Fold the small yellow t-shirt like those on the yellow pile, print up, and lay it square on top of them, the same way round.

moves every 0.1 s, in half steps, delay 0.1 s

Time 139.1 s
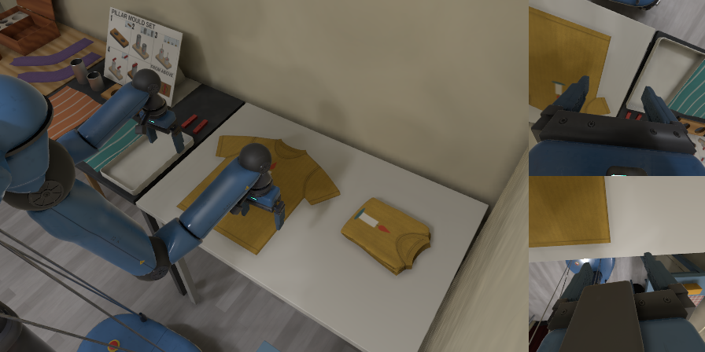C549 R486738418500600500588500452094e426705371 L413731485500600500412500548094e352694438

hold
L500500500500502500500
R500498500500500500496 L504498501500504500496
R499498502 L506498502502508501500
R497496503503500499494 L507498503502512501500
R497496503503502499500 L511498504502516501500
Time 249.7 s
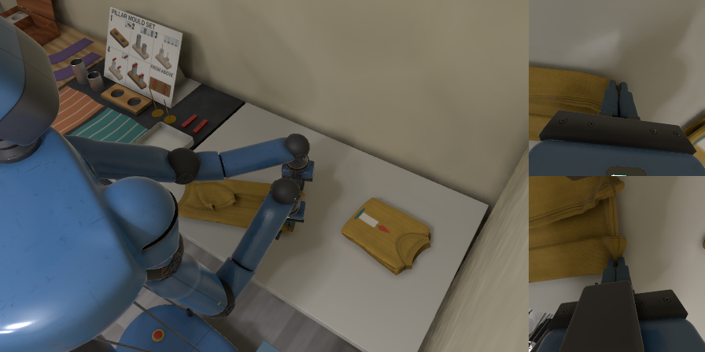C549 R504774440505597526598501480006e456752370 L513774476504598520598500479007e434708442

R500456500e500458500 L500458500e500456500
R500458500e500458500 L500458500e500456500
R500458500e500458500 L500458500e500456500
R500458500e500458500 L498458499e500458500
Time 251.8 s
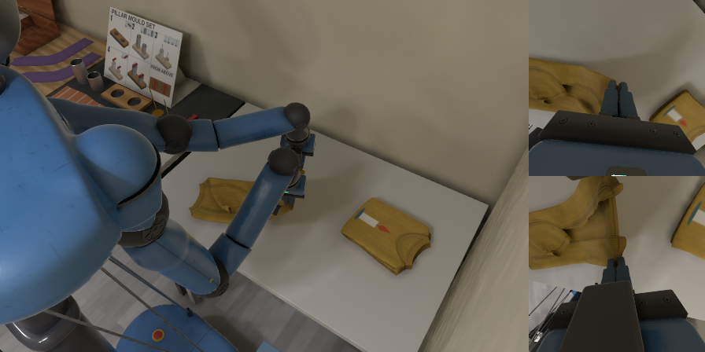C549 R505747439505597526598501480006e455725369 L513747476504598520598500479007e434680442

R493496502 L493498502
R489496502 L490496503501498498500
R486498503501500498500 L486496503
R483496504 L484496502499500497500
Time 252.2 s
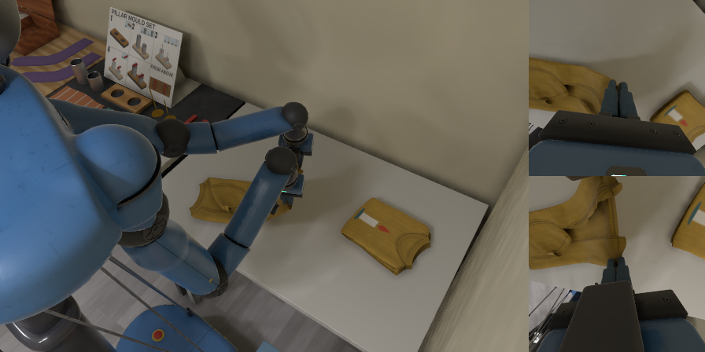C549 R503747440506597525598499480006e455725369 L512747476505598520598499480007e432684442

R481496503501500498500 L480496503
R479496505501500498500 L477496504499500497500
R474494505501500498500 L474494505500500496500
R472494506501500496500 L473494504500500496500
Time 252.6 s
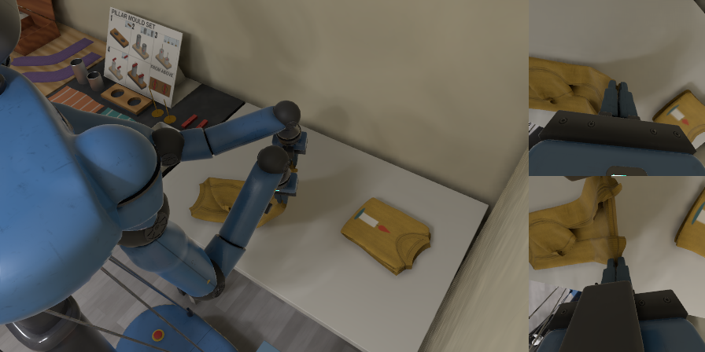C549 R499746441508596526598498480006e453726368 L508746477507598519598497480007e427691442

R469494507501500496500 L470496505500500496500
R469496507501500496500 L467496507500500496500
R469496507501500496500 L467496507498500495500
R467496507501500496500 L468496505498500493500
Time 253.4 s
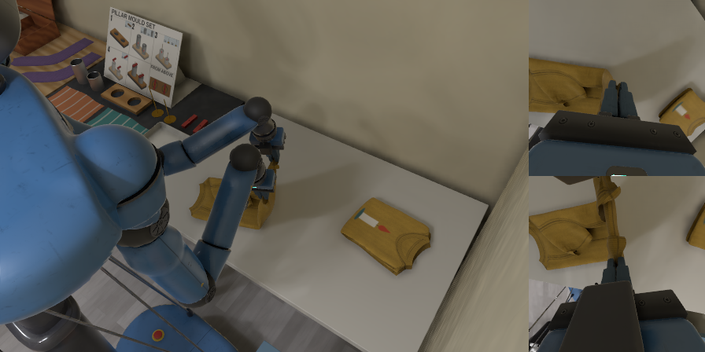C549 R486745444513595528598493479006e447727364 L494745480516597518597488479007e412707441

R467498508502500494500 L467498507498498493500
R469498507501498496490 L468498505498500493500
R469498507500498496500 L467498507498500493500
R467498507500500496500 L469500507498500493500
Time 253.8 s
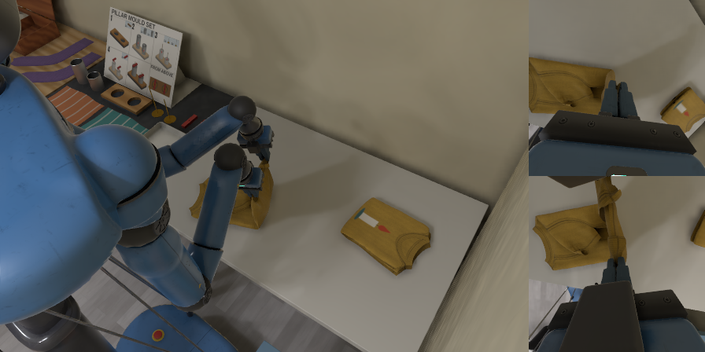C549 R478744446516594530597489480006e445727362 L487744481521596517596482480007e405712441

R467502507500500496500 L470504505498500493500
R469506507500500496500 L467504507499500491500
R469508507500500496500 L467508507499500491500
R469510507500500496500 L470512505498500493500
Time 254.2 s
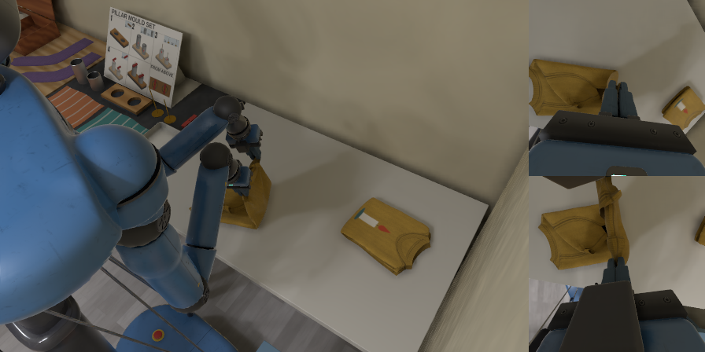C549 R472744447520594529597486480005e443727362 L481745482526595516595477480007e397717440

R470514505 L470516505497500492500
R470518505499500497500 L470518505497500490500
R472518506498500495500 L470518505499500491500
R471518508 L472518506498500493500
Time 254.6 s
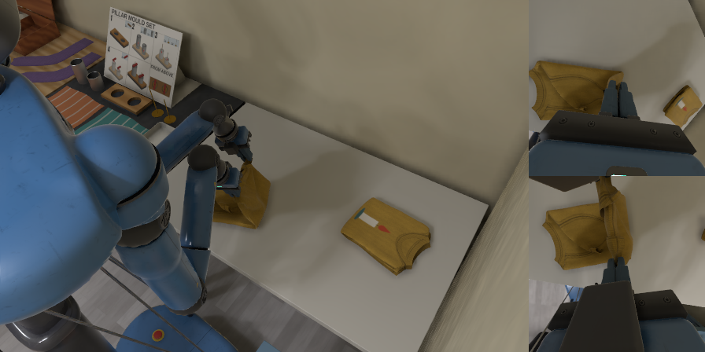C549 R465748449523593528596483480005e442727361 L473748484533593514593470481007e388721438

R472520506500500496500 L472518506498500493500
R472520506 L473520504499500491500
R472520506499500497500 L473522504499500491500
R474522505499500497500 L473524504497500490500
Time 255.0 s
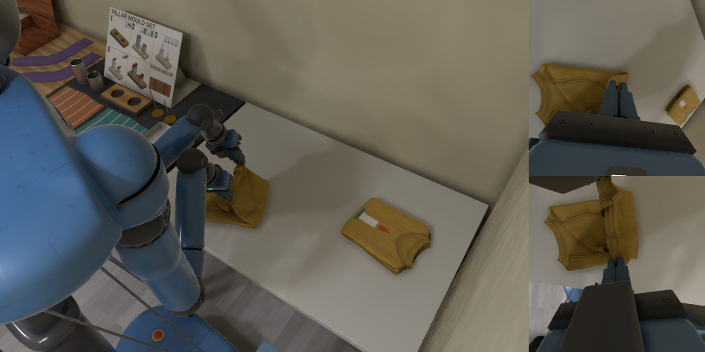C549 R458752450526593528596480480005e441728360 L467752485539591513591464481007e381724435

R474524505497500497500 L474526505498500493500
R474528505497500497500 L474528505498500493500
R476528506499500497500 L474526505498500493500
R476526506499500497500 L475526503498500493500
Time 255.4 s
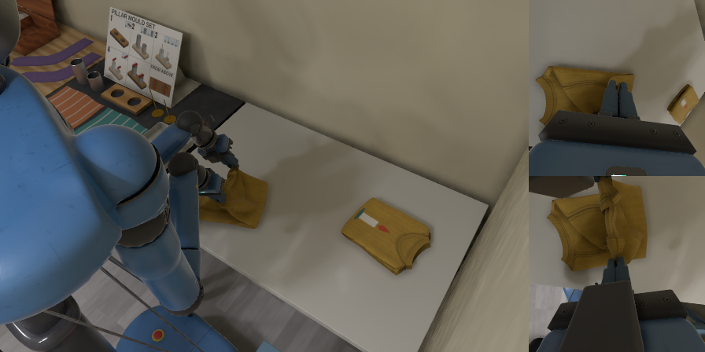C549 R453757451528593526595477480005e440727360 L462757486544589512589459481007e373726432

R476526506 L477526504
R477526504499500497500 L477528504500500496500
R478526502 L479526505500500496500
R479524505 L479526505500500496500
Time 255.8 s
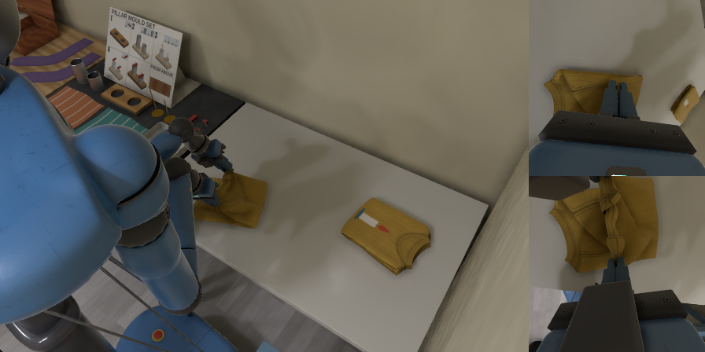C549 R448764453530592525595475480005e440727361 L456764487548587511587454482007e368727429

R481524505498500499500 L481524503500500496500
R481524503 L482524502
R484520502 L483520504499500497500
R486518503 L486518503
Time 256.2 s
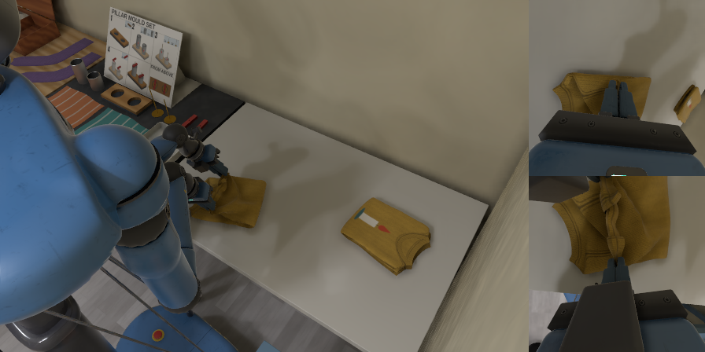C549 R443770454530592524594474480005e439727362 L451770488551586511586452482007e364727427

R489516502 L489516502
R490514503498500499500 L491514501
R493510502 L493512502501500498500
R493508502 L493510502
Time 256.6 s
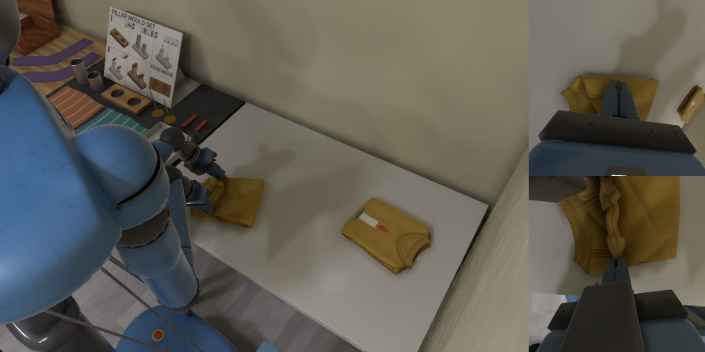C549 R441773454531592524594474480005e439727363 L449773489551585510585451482007e363728426

R496508500 L494508500
L496504500
R498502499
L500500500
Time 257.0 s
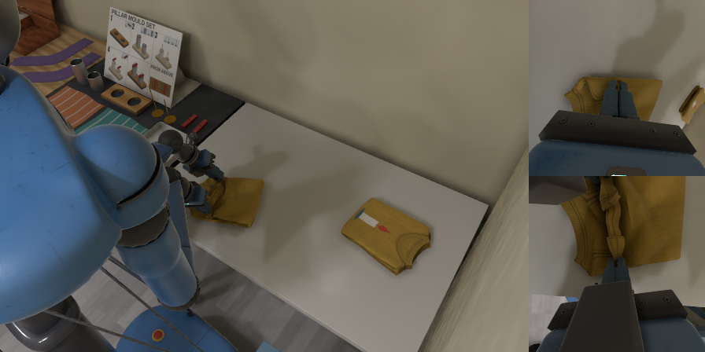C549 R440775455531592523594474480005e438727363 L448775489552585510585450482007e362728425

R500500500
hold
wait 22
R500498500502500505510 L500500500500500504507
R497496501502500511514 L498500499502500511512
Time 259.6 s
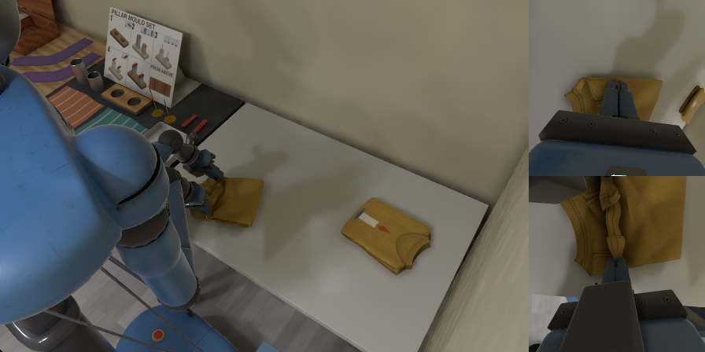C549 R439775454531592523594474480005e438727363 L447775489552585510585450482007e362728425

R497498501503500514500 L497500501503500514500
R496498500503500514510 L497500501503498514513
R496500500502500511500 L496500500503500514500
R496500500502500511504 L496500500503500514504
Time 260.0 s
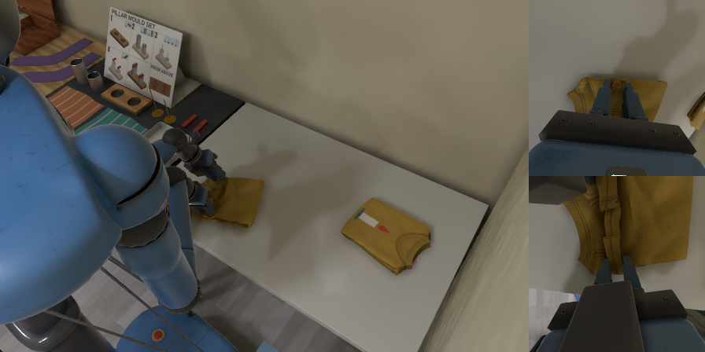C549 R439775455521594525597484480024e439727361 L447775489544589512589459482024e364727426

R493500502502500511500 L495500502501500513500
R493498502503500510504 L495500502502500511504
R496498500503500510500 L495500502502500511500
R496500500503500510500 L494500500502500511500
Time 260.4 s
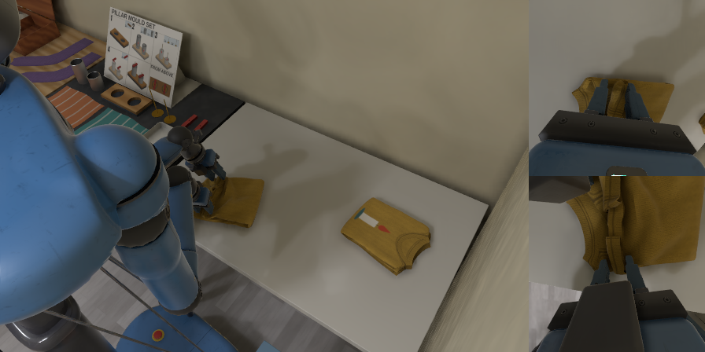C549 R438775455514595526597491479032e440727361 L446775490536592513593467481032e366727428

R493500502503500510500 L494500500503500510500
R493498502502500507500 L493500502502500507500
R496498500500500504500
hold
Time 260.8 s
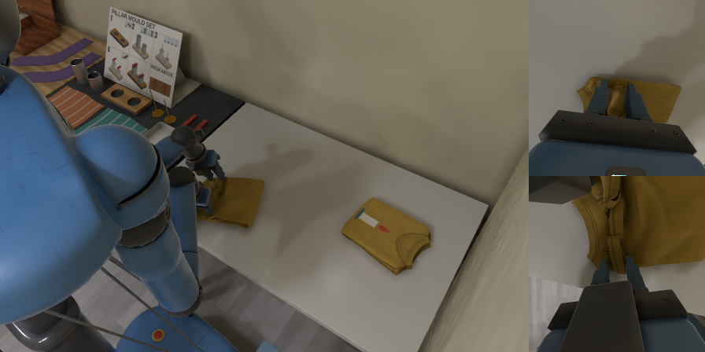C549 R436775455508596528598498479032e440728360 L445776490528595515595475480032e368727429

hold
R500502500 L498502499
R500504500 L498504499
R498506499 L498506499
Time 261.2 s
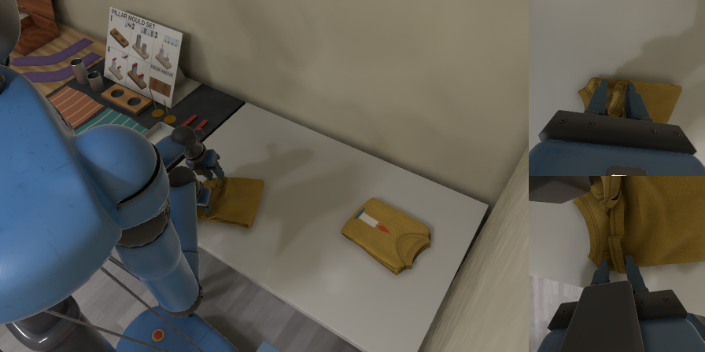C549 R436775455506596528598500479032e440728360 L444776490527595515595476480032e368727429

R497506501 L498506499
R495504502 L496504500
R490502503 L490502503
R487500501 L488500504
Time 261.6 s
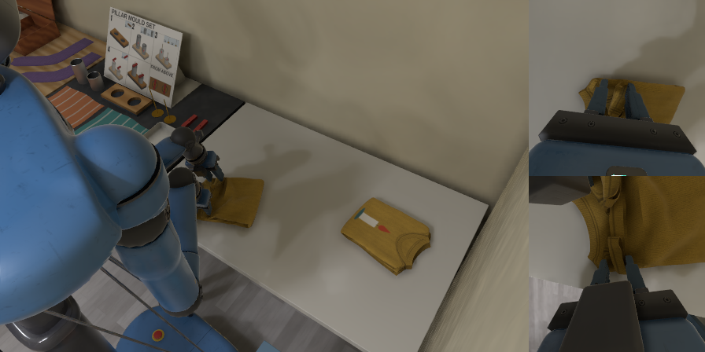C549 R435776455506596528598500479032e440728360 L444777490527595515595476480032e367727429

R486500503 L486500503
R486500503 L484500502
R486500503 L486500503
R486500503 L488500504
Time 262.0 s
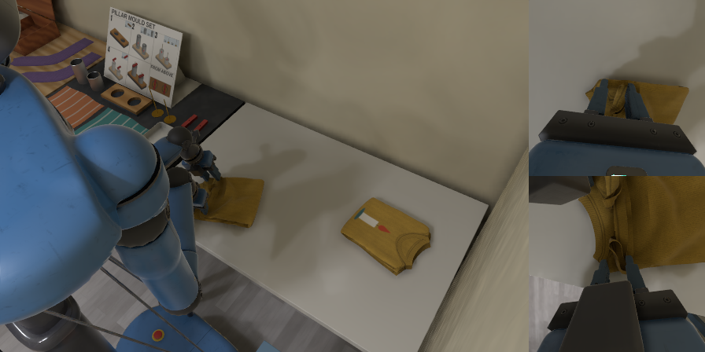C549 R432776456506596528598500479032e440727361 L440777491527595515595476480032e366727428

R488500504 L488500504
R489500502 L486500503
R489500502 L489500502
R490500503 L491500501
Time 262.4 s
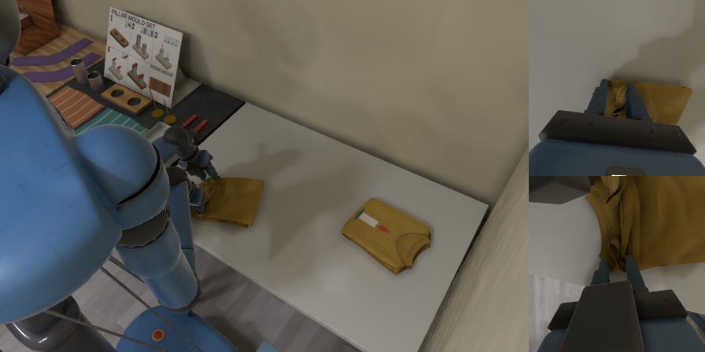C549 R430776457506596528598499479032e439727362 L438777491528595515595476480032e364727427

R493500502 L493500502
L496500500
hold
hold
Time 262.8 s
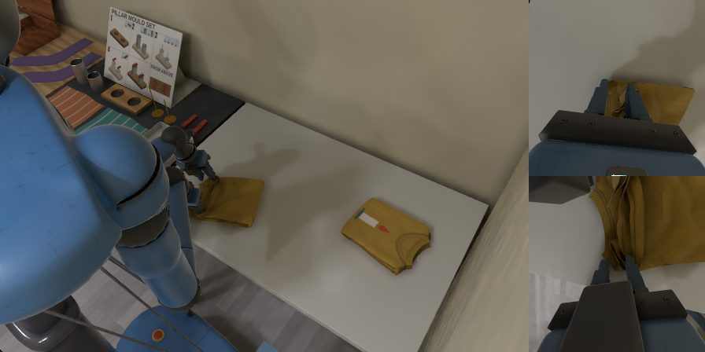C549 R428776457507596528598499479032e439727362 L436777492528595515595476480032e364727426

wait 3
R498500499 L499500502
R496500499
R495502496497500501500 L499502504
R494502493497500503500 L496502505
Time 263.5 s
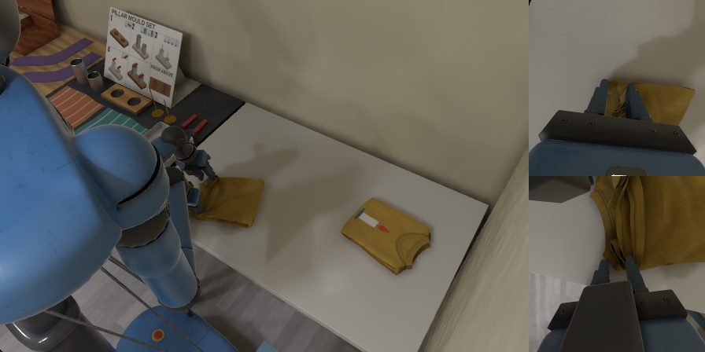C549 R428776457506596528598500479032e439727362 L436778492527595515595476480032e364727426

R493502495497500503500 L493502506
R491502496497500503500 L493502506
R488500497497500503500 L491502505
R488500497496500505500 L491502505
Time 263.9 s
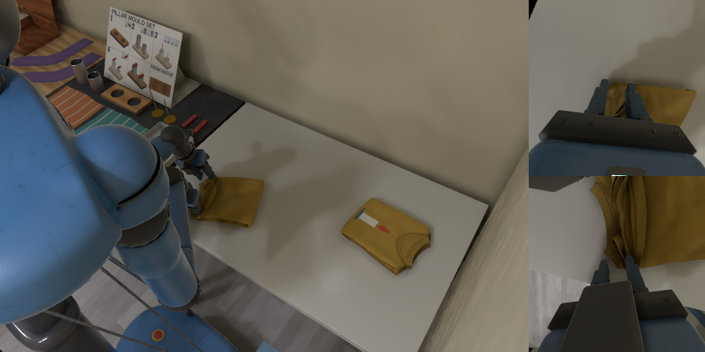C549 R427777456505596526598501479032e439727363 L435778493527595515595476480032e364727427

R488500497498500506500 L490502505
R489500500498500506500 L488500504
R487500499498500506500 L488500504
R487500499498500506500 L490500505
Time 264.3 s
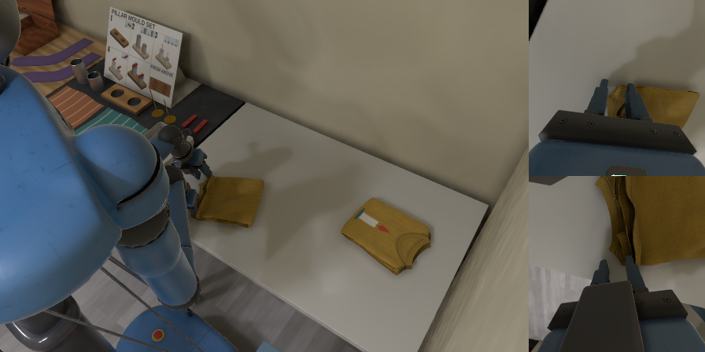C549 R424777456501597524598504479032e439727364 L433779494528595515595476480032e363728426

R487500501498500506500 L487500506
R486500503498500506500 L485500505
R485500500499500508500 L486500503
R485498500499500508500 L486500503
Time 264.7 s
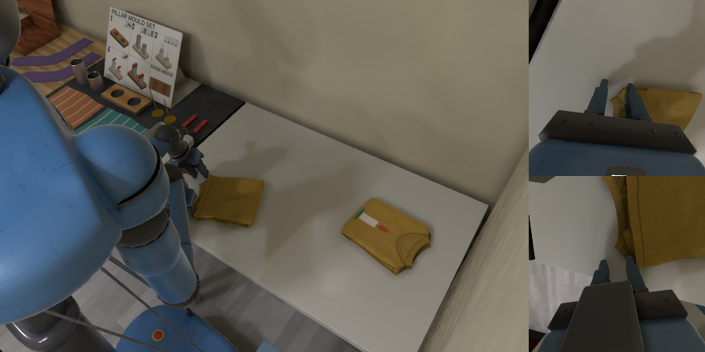C549 R421777456497597522598508479032e438727365 L430779495528595515595476480032e362728426

R487498501498500506500 L486500503
R488498504499498504500 L488500504
R489498502500498504500 L490498503
R490496503502500507500 L490496503
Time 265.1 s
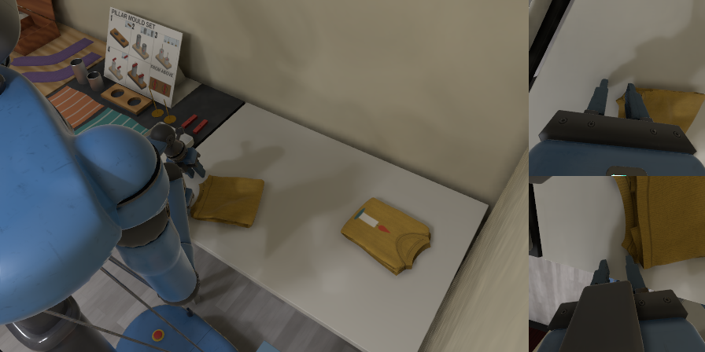C549 R418777456492597521597512480032e438727366 L427779496528595515595476480032e361728425

R490492503 L490492503
R493486502500500504500 L491488501
R495484502 L496484500
R499482502 L498482499
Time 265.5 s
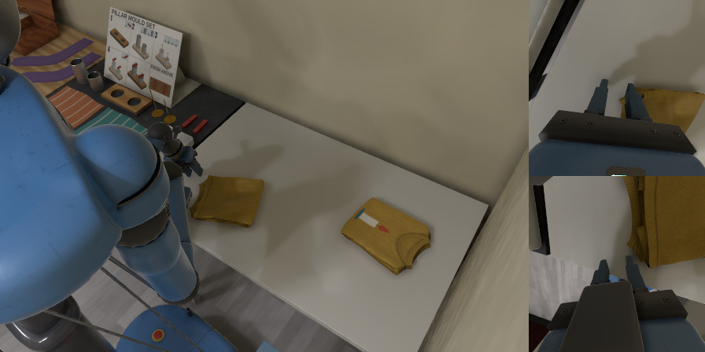C549 R415775457488597522597516480032e438727366 L425777497528595515595476480032e361728424

R502478501 L502478501
R504474500 L504474500
R506472500 L507472498
R508472501 L507472498
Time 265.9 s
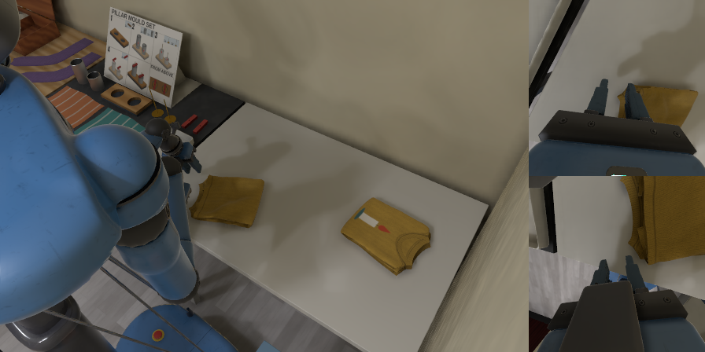C549 R416771457488597522596517480032e438727367 L425773497528595515595476480032e361728425

R508478501 L505478498
R504486501 L505484498
R502492501 L503492499
hold
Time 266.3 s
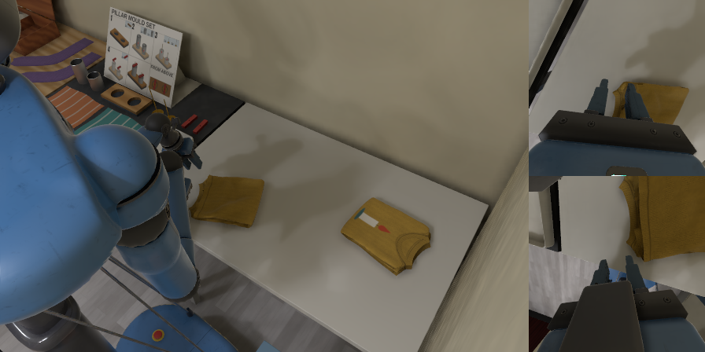C549 R417766457488597522596517480032e438726368 L426767496528595515595476480032e362728426

hold
R507500498 L507500498499500502500
R514500497 L514500497
R524500494501500498500 L524498494501500503500
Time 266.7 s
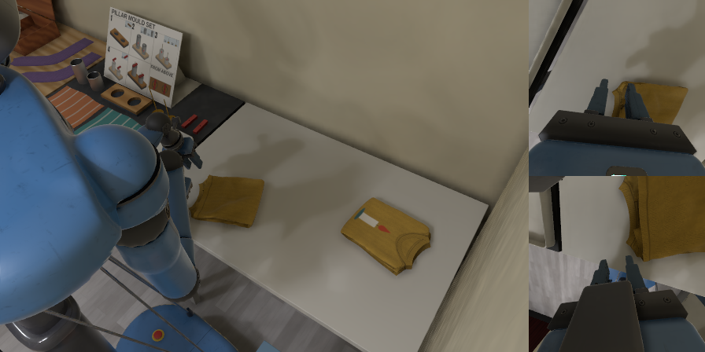C549 R417765457488597522597517480032e438726368 L427767496527595515595476480032e362728426

R533500493501500496511 L533498492500500504511
R544500492501500496500 L544498487498500506500
R554500489500500494500 L553498484497500507500
R558500488500502494500 L558498484497502507500
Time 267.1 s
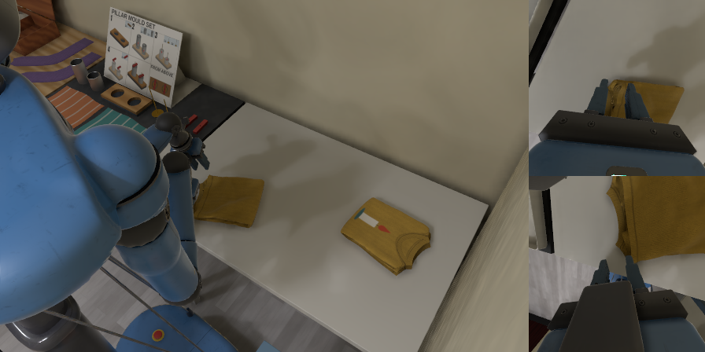C549 R425765456490597523597515480035e439727365 L434767494524596515596479480038e366727429

R560500489500502494500 L560498485499502508500
R560498489500500494500 L560498483499500508500
R561498487502500494500 L560498483497500507500
R561500487502500494500 L560498483497500507500
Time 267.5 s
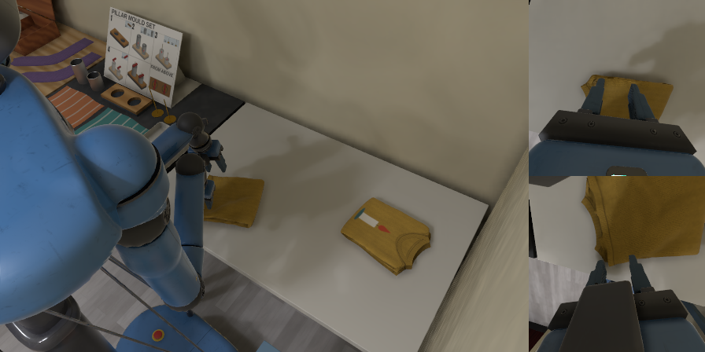C549 R437765454494597523597511479043e441727362 L446767491518597513597484480043e375725434

R560500489500500494500 L560496483497500507500
R560500489500500494500 L560496485497500507500
R560500489500500494500 L560498485497500507500
R561500487500500494500 L560498483499502508500
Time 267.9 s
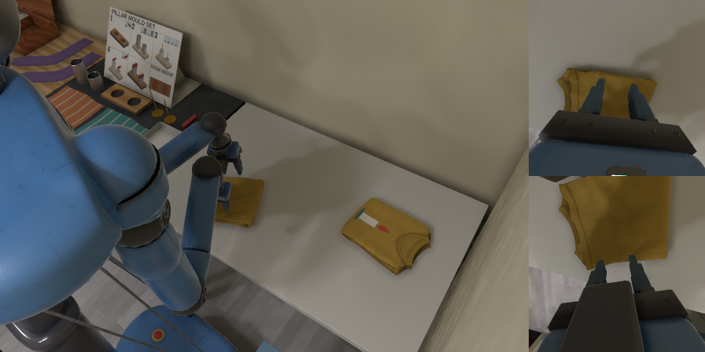C549 R452765451498597524598507480043e442728360 L461766487512599511598491480043e387721439

R561498487500500494500 L560498483500502506500
R558498488500502494500 L558498484498500506500
R553498491502502494500 L553496484497500507500
R546500492502500494500 L546496488498500506500
